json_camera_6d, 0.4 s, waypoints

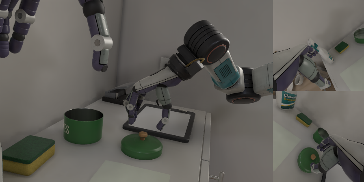R 21 70 586, -10 97 24, -95 -17 26, 53, tips 15 13 122, 21 81 123, 4 82 123, -12 83 120, -28 84 106. L -94 -44 278, -11 97 24, 95 17 -26, 93, tips 15 10 122, 21 -103 119, 4 -105 123, -13 -106 119, -28 -102 98. Camera 280, 11 -96 -24
{"right": {"position": [0.021, 0.070, 0.586], "rotation": [-0.288, 0.202, -0.936, -0.952, -0.167, 0.257], "gripper": 0.053, "thumb": [0.015, 0.013, 0.122], "index": [0.021, 0.081, 0.123], "middle": [0.004, 0.082, 0.123], "ring": [-0.012, 0.083, 0.120], "little": [-0.028, 0.084, 0.106]}, "left": {"position": [-0.094, -0.044, 0.278], "rotation": [0.288, -0.201, 0.936, 0.952, 0.168, -0.257], "gripper": 0.093, "thumb": [0.015, 0.010, 0.122], "index": [0.021, -0.103, 0.119], "middle": [0.004, -0.105, 0.123], "ring": [-0.013, -0.106, 0.119], "little": [-0.028, -0.102, 0.098]}}

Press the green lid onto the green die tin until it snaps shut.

{"right": {"position": [0.018, 0.098, 0.593], "rotation": [-0.288, 0.201, -0.936, -0.952, -0.168, 0.257], "gripper": 0.040, "thumb": [0.015, 0.016, 0.121], "index": [0.021, 0.074, 0.123], "middle": [0.004, 0.075, 0.122], "ring": [-0.012, 0.071, 0.120], "little": [-0.027, 0.073, 0.108]}, "left": {"position": [-0.093, -0.044, 0.278], "rotation": [0.288, -0.201, 0.936, 0.952, 0.168, -0.257], "gripper": 0.093, "thumb": [0.015, 0.010, 0.122], "index": [0.021, -0.103, 0.119], "middle": [0.004, -0.105, 0.123], "ring": [-0.013, -0.106, 0.119], "little": [-0.028, -0.102, 0.098]}}
